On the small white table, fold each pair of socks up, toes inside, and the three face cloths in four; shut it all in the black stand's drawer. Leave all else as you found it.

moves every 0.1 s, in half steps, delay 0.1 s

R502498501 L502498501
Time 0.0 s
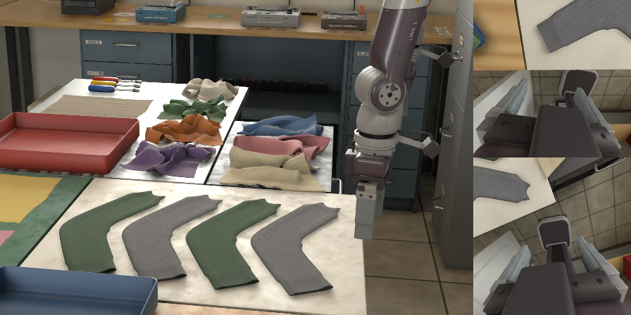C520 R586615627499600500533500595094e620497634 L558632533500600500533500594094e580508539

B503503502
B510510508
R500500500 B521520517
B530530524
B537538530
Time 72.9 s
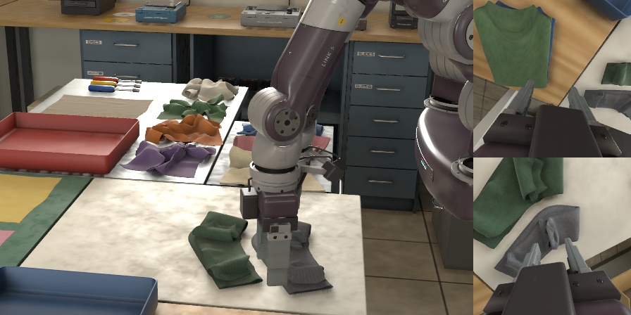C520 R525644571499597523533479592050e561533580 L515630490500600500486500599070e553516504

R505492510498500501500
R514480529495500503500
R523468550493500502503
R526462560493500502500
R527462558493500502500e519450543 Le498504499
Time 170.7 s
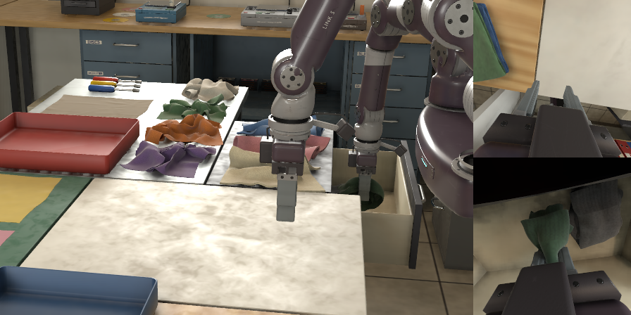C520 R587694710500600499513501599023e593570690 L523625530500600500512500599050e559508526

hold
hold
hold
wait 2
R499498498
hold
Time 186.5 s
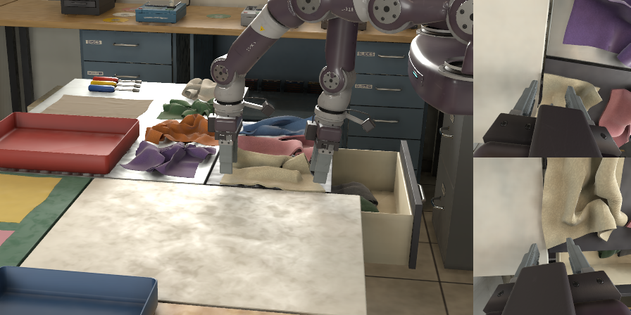C520 R548654646486599504499496600056e567528648 L498654655501600504516496599057e542550625

hold
hold
R502500501
hold
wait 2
R499508502 L502510499
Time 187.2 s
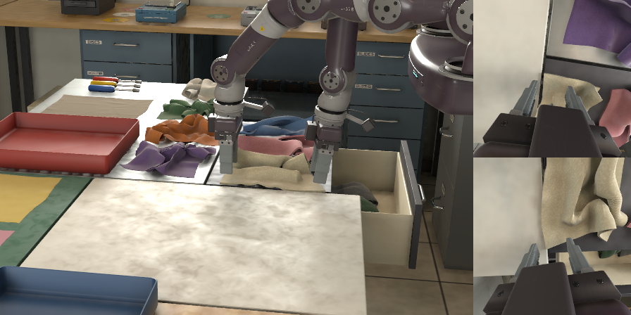C520 R548654646486599504499496600056e567529649 L498654655501600504516496599057e542550625

R499516504 L504520499
R500520506 L504526499
R500518506 L502522501
R501516504 L502520501
R502514501 L502514501
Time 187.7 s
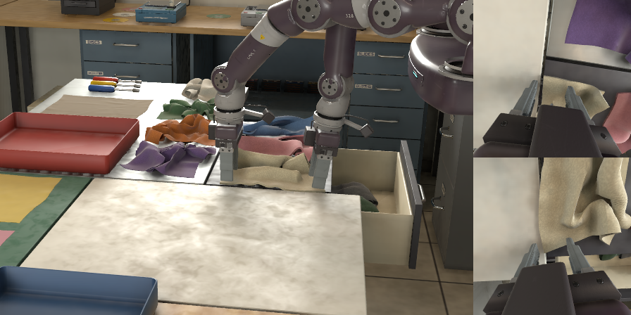C520 R547658647486599504499496600056e566533650 L498659655501600504516496599057e542555625

R502512501 L502512499
R502510501 L502510499
R502508499 L502510501
R502506499 L502508501
R502504501
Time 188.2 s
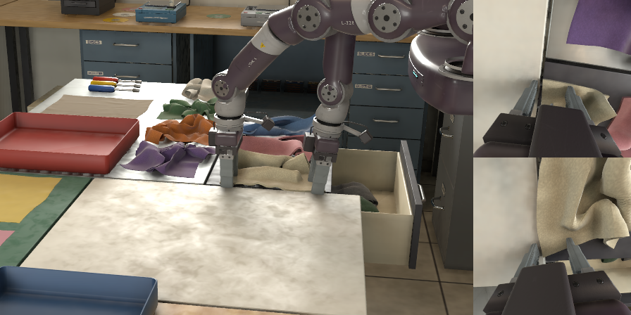C520 R547661647486599504499496600056e566536650 L498662655501600504516496599057e543559624

hold
hold
R503504497498500499500 L501504496498500501500
R502504494498500499493 L500504492496500501492
R502502492498500501500 L501504490496500501500
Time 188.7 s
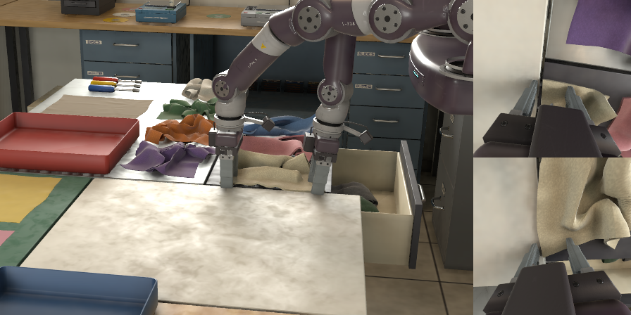C520 R547661647486599502499497600056e567536650 L498662655500600504516496599057e543560624

R502502492498500501487 L501504488496500501487
R502502492496500499500 L502504486496500501500
R502504492498500499492 L502504486496500499490
R500504492498500499500 L501504488496500499490
R501504490498500499493 L501506488498500499494
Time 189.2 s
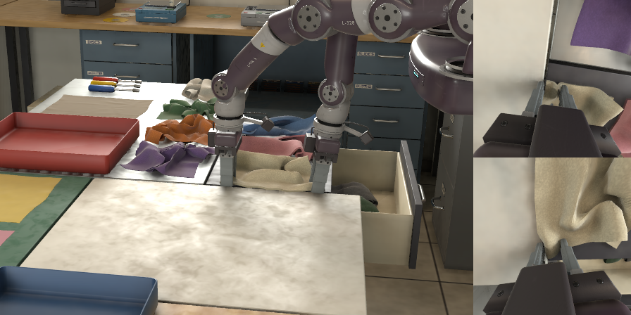C520 R547661646486599502499498600034e568536650 L498662653500600502516498599033e542559624

R501504490 L503506488
R500504492498500499492 L504506487498500499493
R500504492 L504506487
R500504492498500499490 L501506488498500499490
R501504490498500499490 L502506486498500499490
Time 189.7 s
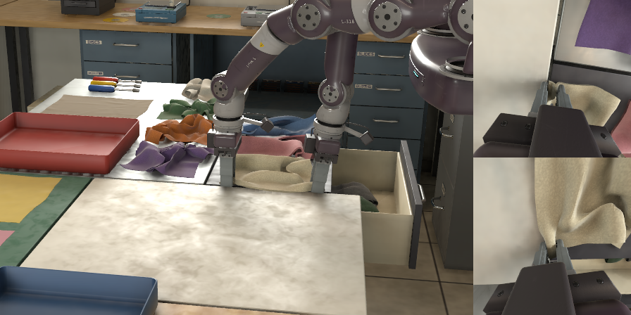C520 R547661645486599501498498600013e567536649 L497662651500600502516498599013e542558623

R501504490500500500493 L502506486498500499493
R502504492500500500493 L503506488498500499493
R501504496498500499495
R501504496498500499495
R501504498500500500495
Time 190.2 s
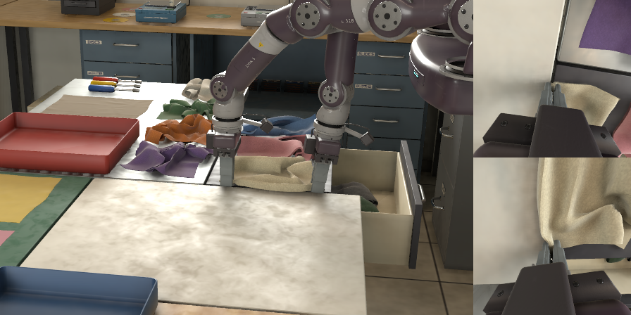C520 R547661643486599501499499600009e567536648 L497662650500600502516498599006e541558623

hold
hold
hold
R502496499498500499500 L504496495
R502488499498502501500 L502488494
R501480498 L499480496498498501500
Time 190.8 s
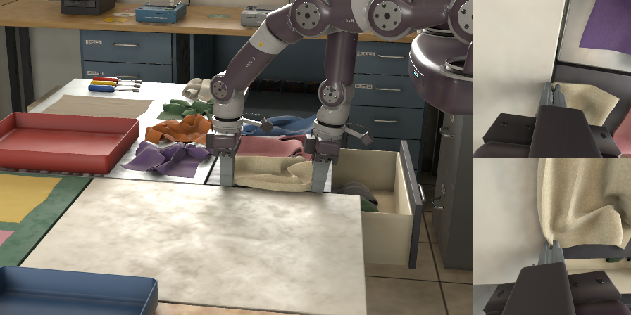C520 R547661643486599501499499600005e567536648 L497662650500600502516498599006e541557623

R502474499 L501472496
R504472499 L501468496
R502472499 L500468494498498499500
R501470498499500498500 L500468492498496499500
R502470501 L498468491500494500500
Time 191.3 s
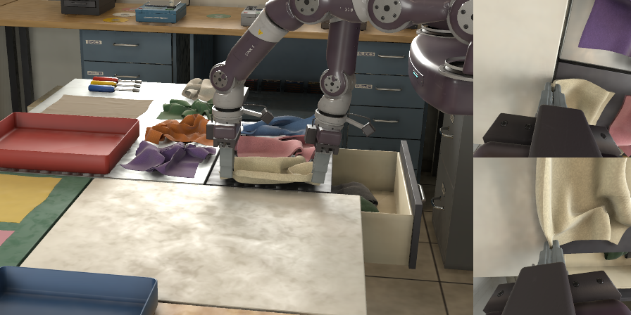C520 R547655643485599500500499600005e569530648 L497655648500600500514500599006e541550622

R503468503501496498500 L501466490500494500500
R503466503501494498500 L501464488500492500500
R501464502500492500500 L501462484500488500500
R501464502500490500500 L499460481500486500500
R501462504501488498500 L500458479498486499500
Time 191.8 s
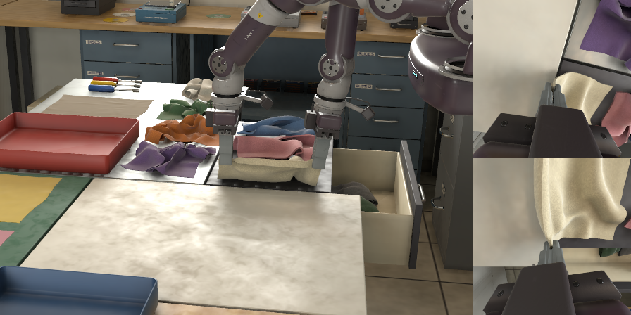C520 R547646643487599499496500600005e568521649 L496647645500600501507499600006e540541621

R501460504501488496500 L500458477498484499500
R501458504501486498500 L501458475500482500500
R501456504501484498500 L502456473500480500500
R500454506501484498500 L502454471500480500500
R502458507501484496500 L502454471498480499500
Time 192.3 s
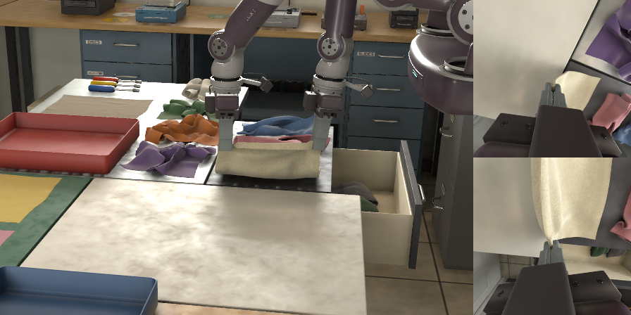C520 R546635645488599498484500599005e568510651 L496636639500600501492499600006e541529617

R503474505501488498500 L501470482499486498500
hold
hold
hold
R502498499
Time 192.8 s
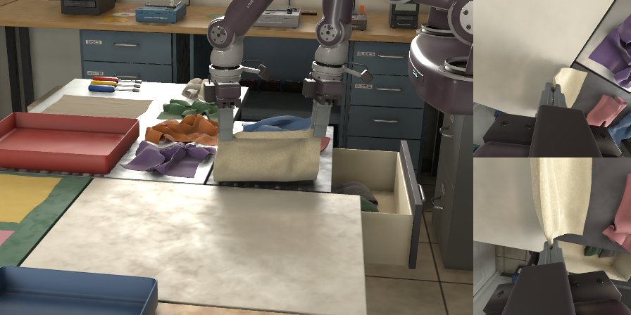C520 R546629646490599497476500597005e567504652 L496630636501600500483500598006e541524614

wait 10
Re483498493
Re479496492
Re474496490
Re468494488
Re463494485
R504498501e457492483 Le500504500
R501484504501496498500 L500482492499494502500
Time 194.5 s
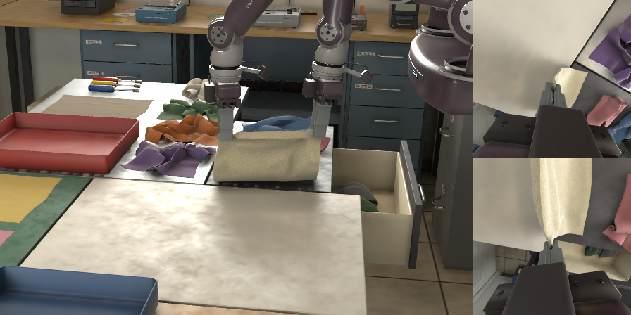C520 R546629645490599497476500597005e567504652 L496630636501600500483500599006e541524614

R501468502499490498500 L499462483499488502500
R500458506499486498500 L500452477500484500500
R495450511501484498500 L502448478500482500500
R494452515503484497500 L502448478500480500500
R492454514503484497500 L500452479500480500500
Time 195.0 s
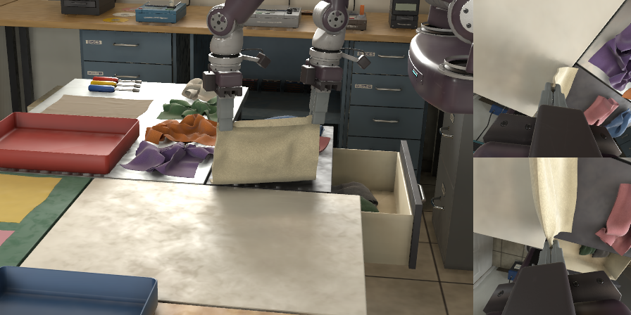C520 R545621647491600497467500595005e566496654 L496621632500600500473500596006e543517611

R488458513501482496500 L500456479500480500500
R488460513501482496500 L500460479500480500500
R486464513501482498500 L501462482500478500500
R486468513502480499500 L503466482500478500500
R486474513502480499500 L503472484500478500500
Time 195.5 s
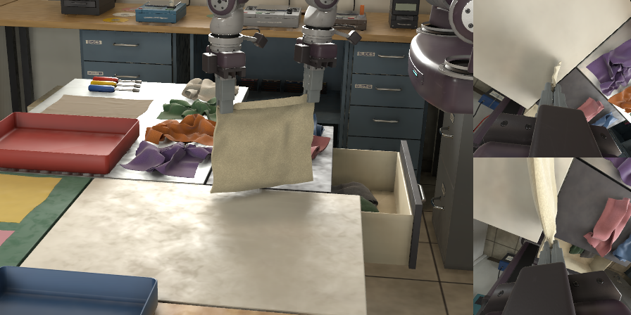C520 R542610651494600497453500588005e571488660 L496611627500600501456499590006e546508607

R485478514501480498500 L503478484499478498500
R483484514501478498500 L504484487499476498500
R481488515502478499500 L503488488500476500500
R479490515502478501500 L505488489500476500500
R477488514502476501500 L508488488500474500500
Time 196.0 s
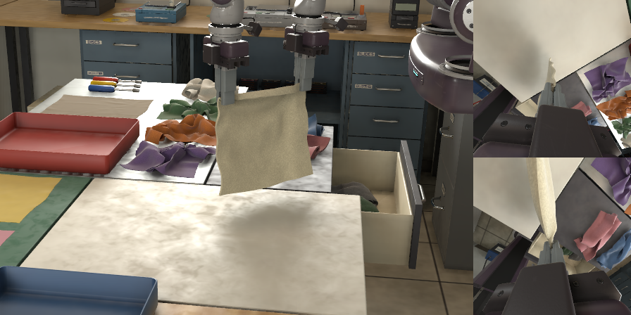C520 R537605654497600497437500578005e572487663 L496606623500600500438500579006e547505604

R477490514502474501500 L508490486500474500500
R475490515502474499500 L508490488500474500500
R470490516501474498500 L510490488500474500500
R468492518501474498500 L509492490500472500500
R468494518502472501500 L509492490500470500500
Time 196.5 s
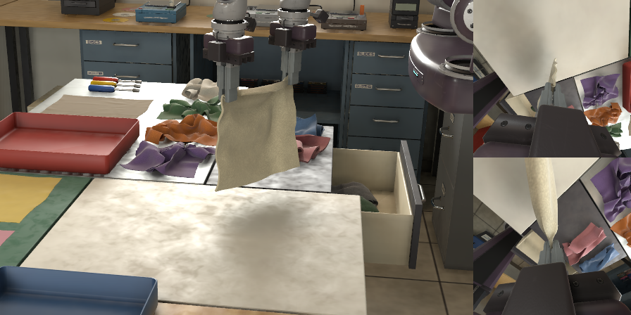C520 R530602658498600498421500562005e570488666 L498603620500600501422500562006e549502602

R466492517502472501500 L511492491498470499500
R466492517502470501500 L514492489498470499500
R463494518502470501500 L513494491500470500500
R461496518502470501500 L515494492500470500500
R459496517502468501500 L515496492500468500500
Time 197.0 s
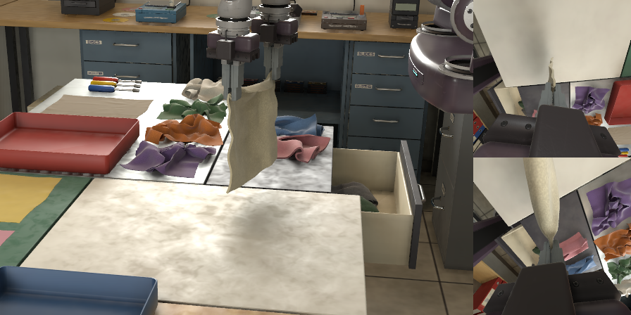C520 R520601663499600499408500539005e566491669 L500602617500600500408500539006e551499601

R459496519502468501500 L514496494500468500500
R457498519500468500500 L514496496500468500500
R469498512500476500500 L511496497500476500500
L507498498
R502498501
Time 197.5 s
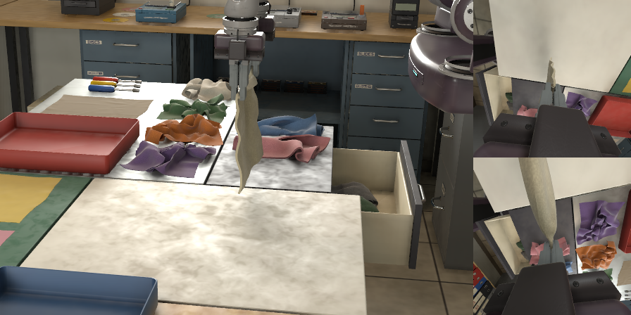C520 R510601668500600500401501513005e561496671 L503601616500600500401500513006e553497600

hold
hold
R502498501
hold
L502498501
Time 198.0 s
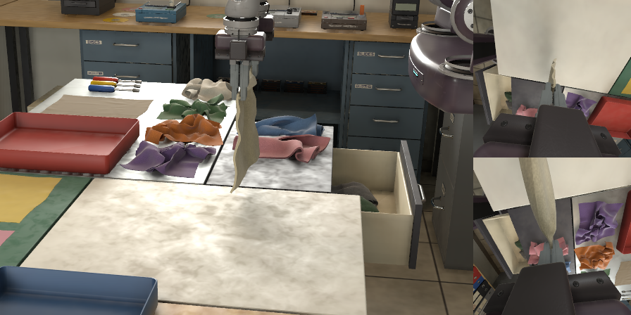C520 R510600668500600500401500513005e561496671 L503601616500600500401500512006e553497600

L502498501
hold
hold
hold
B500504500
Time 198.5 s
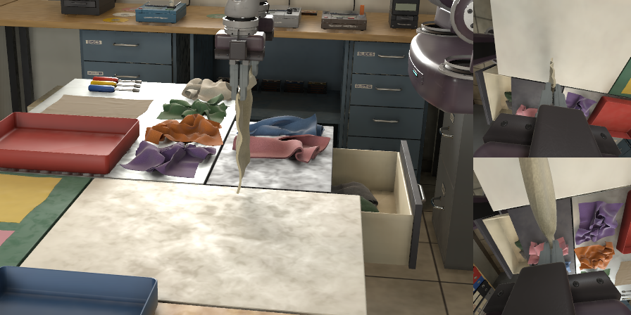C520 R510600668500600500401500513005e561496671 L503601616500600500401500512006e553497600

B500515500
B500528500
B499541500
B499551500
B499559500
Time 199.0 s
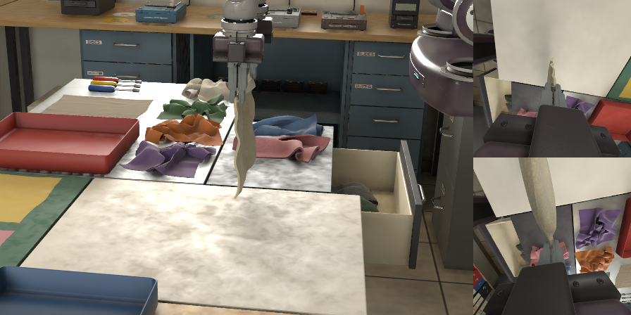C520 R508601659500600499401500513005e560496660 L502601607500600500401500513006e552497589

B500563500
B499565500
B499563500
B499557500
B500549501
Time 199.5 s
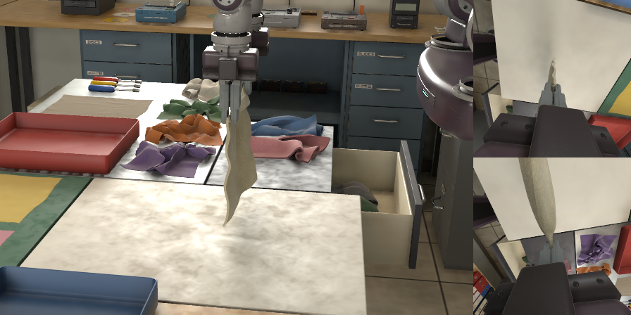C520 R505600625500600500401500513005e556496628 L498601573500600500401500512006e548497558

R503498505500498500500 B500538501
R502500509 B500527500
B500513500
hold
hold
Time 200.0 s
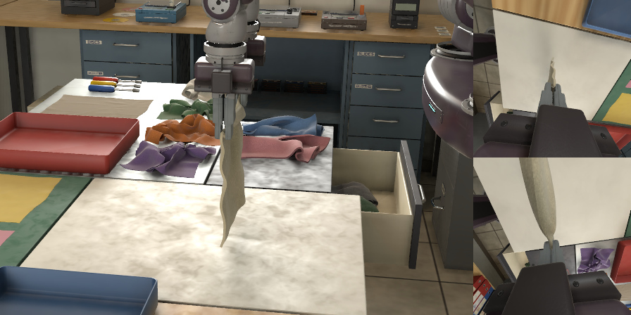C520 R503600607500600501401500512005e554496611 L496601555500600501401500512006e546497540

hold
hold
hold
hold
hold
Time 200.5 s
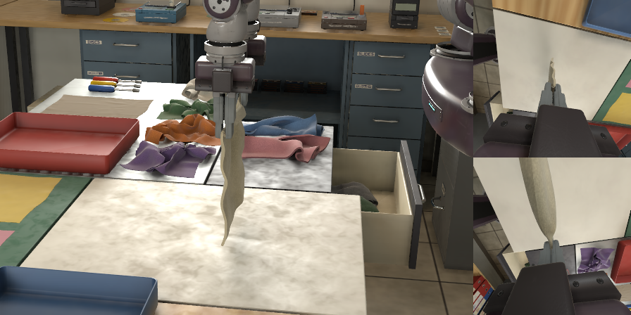C520 R503600608500600500401500512005e554496610 L496601555500600500401500512006e546497540

hold
hold
hold
hold
hold
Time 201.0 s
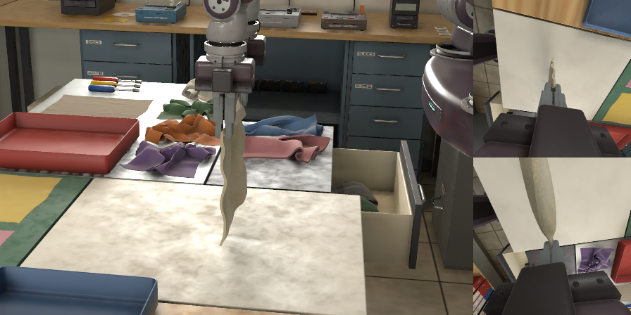C520 R503601608500600500401500512005e554496610 L496601556500600500401500512006e546497540

hold
hold
hold
hold
hold
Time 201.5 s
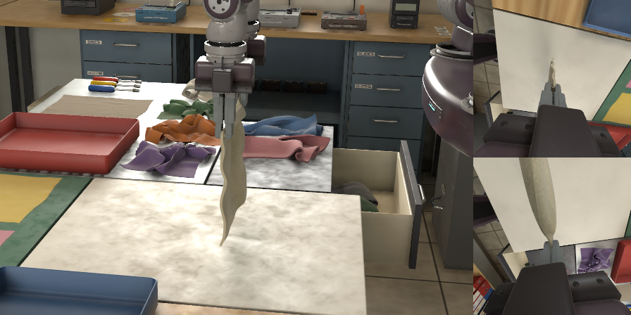C520 R503600608500600500401500512005e554496610 L496601556500600500401500512006e546497540

R482502503 L483502501
R462506503 L462504503
R455510505 L455508505
R461510505 L461510505
R476510503 L476512503
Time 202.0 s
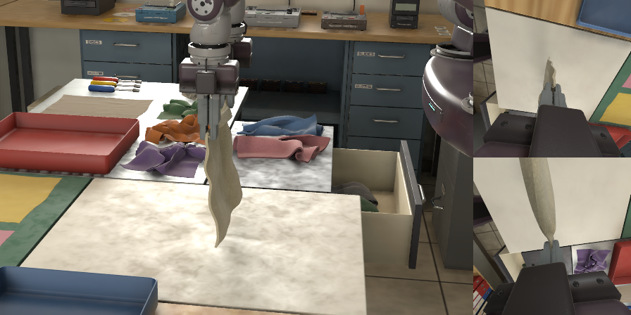C520 R495602609501600500401501512005e550501611 L489603556500600500401500512006e542501540

R487512500 L487512500
R498516499 L498514499
R504518499 L504518499500500500500
R508522500 L506522500
R511524499 L511524499
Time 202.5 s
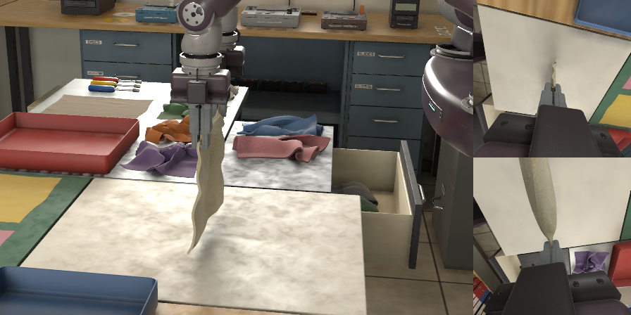C520 R493607609500600500401500512005e547506611 L486607557500600500401500512006e539506541

R515526498 L515526498
R517526499 L517526499
R521524498 L521524498
R528522498 L526524495
R537522496 L535524494
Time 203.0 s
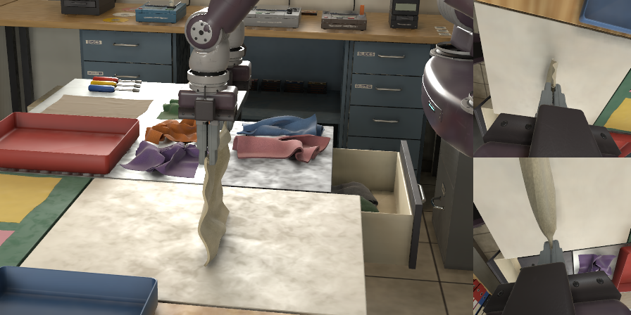C520 R497614608500600500401500512005e546507611 L490614556500600500401500513006e538508541

R543524494500500500500 L543524494
R550524494 L550524494
R554526495 L552526492
R552526494 L552526492
R552526494 L550526494
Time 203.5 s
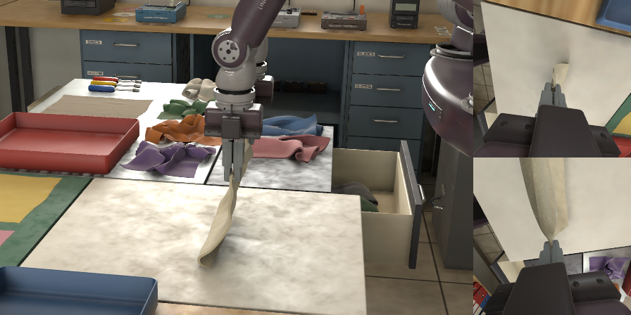C520 R508621607500600500401500512005e547506609 L502622555500600500401500513006e540507542

R552526494 L550526494
R552528494 L552530492
R554530495 L552530492
R554532495 L552532492
R552532494 L552532492
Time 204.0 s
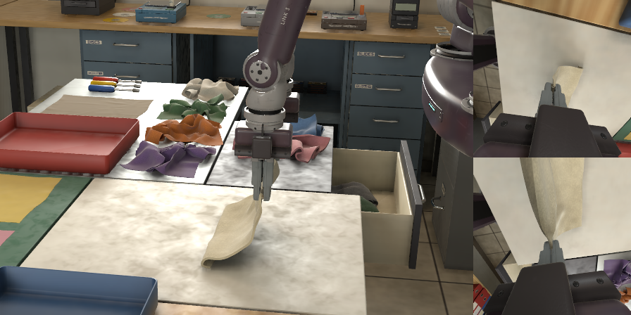C520 R521629605500600500401500512005e547507608 L515630553500600500401500513006e541507544

R550530494 L550530494
R547526495 L545528495
R545524495 L543524494
R539522495 L539522495
R535520496 L535520496
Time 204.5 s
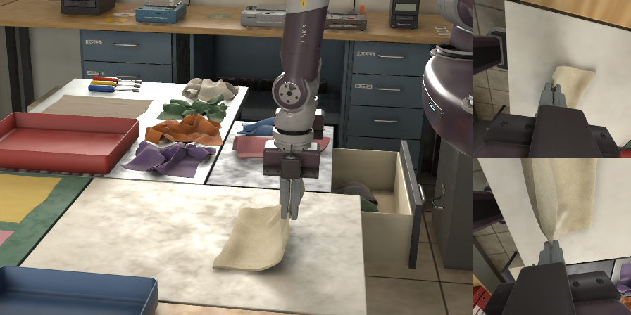C520 R533637604500600500401500512005e546511605 L527637552500600500401500513006e541511546

R532518497 L533518495
R530516498e499510498 L530516496e488512513
R528514498e502508499 L528516496e485512514
R526514497 L526514495500500500500
R524512497 L522512496
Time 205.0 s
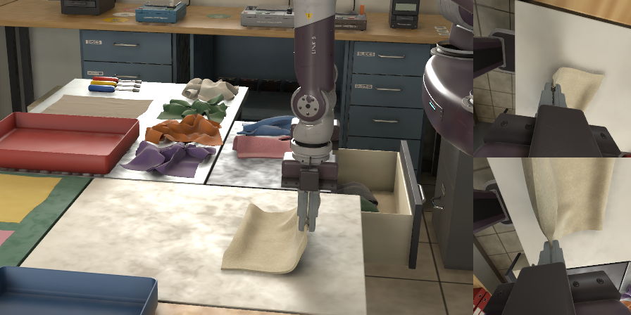C520 R541642603500600500401500512005e545515603 L535642551500600500401500513006e539515549

R520510497 L520510497
R513506500
hold
R502498501
hold
hold
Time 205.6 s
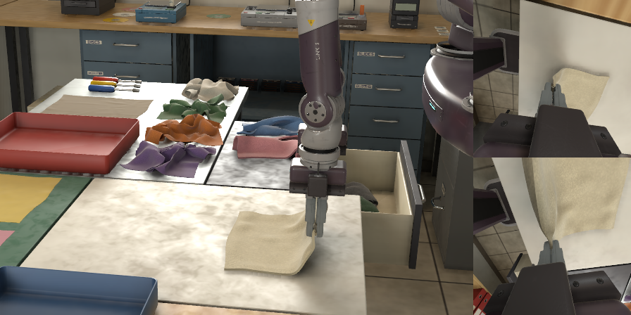C520 R544644603500600500401500512005e545517602 L537644550500600500401500513006e539517550

R492490500 L494492500
R483484501 L484484499
R479482502 L479482500
R479486502 L477486501
R477490501 L475488501
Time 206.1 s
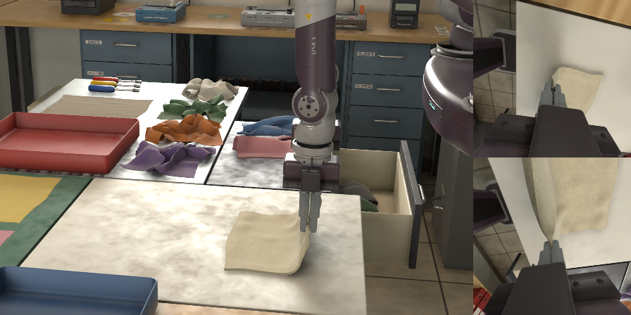C520 R540641603500600500401500512005e546515603 L534642550500600500401500513006e539515549

R475492501 L475492501
R475494501 L474494503
R474498503 L474496505
R472500502501500498500 L472500504501498498500
R470504504499500496500 L470504504499498496500
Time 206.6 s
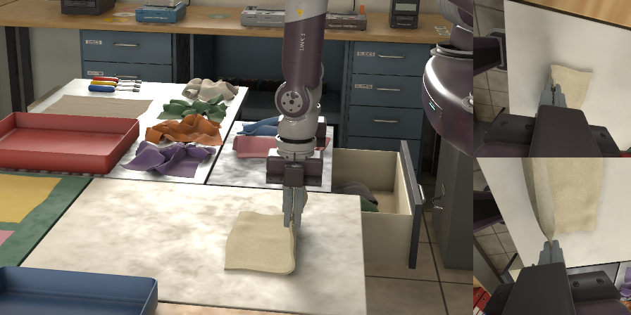C520 R533640603500600500401500512005e545514604 L527640551500600500401500513006e539514547

R468508503500500494500 L470508504500500494500
R467512505498500491500 L468512503498500491500
R467516505499500489500 L468514503499500489500
R470518504497500489500 L470516504500500487500
R474518503498500487500 L474518505498500487500
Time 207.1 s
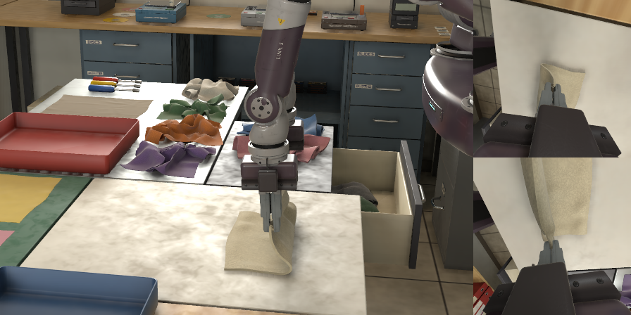C520 R524643604509600499401509512005e542519606 L518644552509600499401509513006e535519546

R476518503500498487500 L476518503498500487500
R480518503499498489500 L480518503499500489500
R483518501499500489500 L483518501499500489500
R485520502499500489500 L485520502498500491500
R487520502498500491500 L485520502498500491500
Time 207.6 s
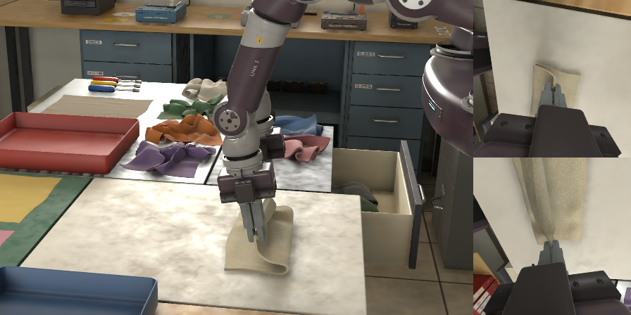C520 R518649605520598498403520512005e538529608 L512649553520598498403520512006e530529545

R489522503498500491500 L487522502499498489500
R491524502499500489500 L489522501499498489500
R491524502499500489500 L494526500499500489500
R494522500498500491500 L496522501498502491500
R500514500 L500514500
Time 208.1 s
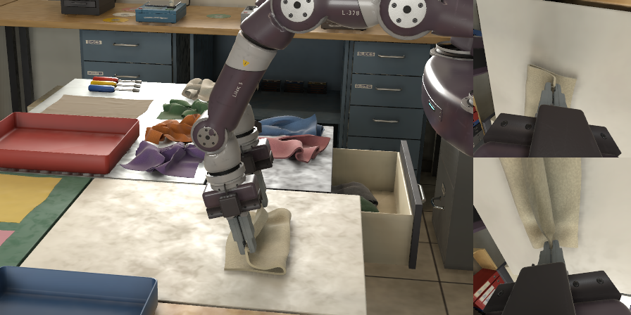C520 R515655606529596497405529511005e535540609 L508656553529595496405530512006e528540545

R502504501501500498500
hold
L502498501
hold
R496498501 L501498498
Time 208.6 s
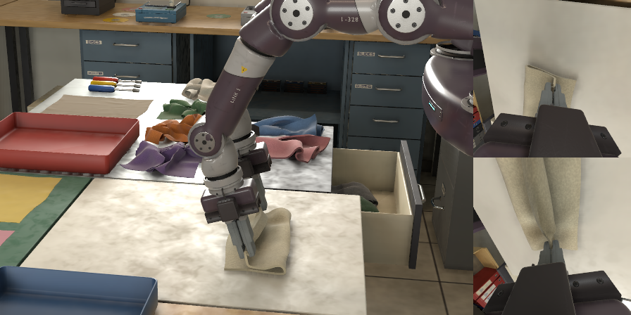C520 R514656606530595497405531511005e535544609 L508657553530595496406531512006e527544545

R489498503500500500512 L499498498500500500510
R485498502 L494498498
R485498502500500500516 L489498501500500500517
R482498503 L483496501
R480498503500500500517 L480498503500500500517
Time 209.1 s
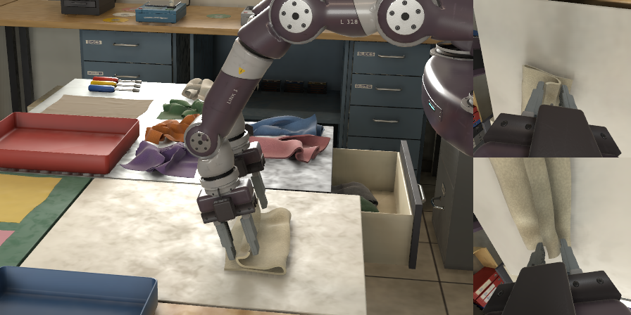C520 R511656606531595497406531511033e535546610 L506657553530595496406531512033e527545544

R483500501 L480498503
R485498502 L482498503
R489496503499502502500 L485496502
R489490501499500504503 L489492501501498502500
R491484502500500506500 L492484500502498507500
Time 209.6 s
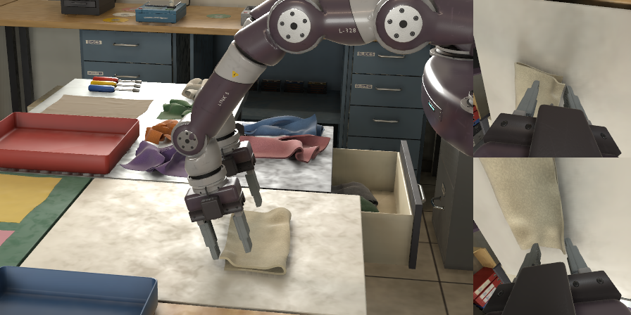C520 R506656607530595496406531512053e534549611 L501656554530595496406531512050e527548544

R491478502502500509500 L492478500502500509504
R491474503501500511500 L492472500501500511500
R493470504501500511503 L492470500501500511500
R494466505503500511500 L494466500500500513500
R497464503502500513500 L496464499500500513500
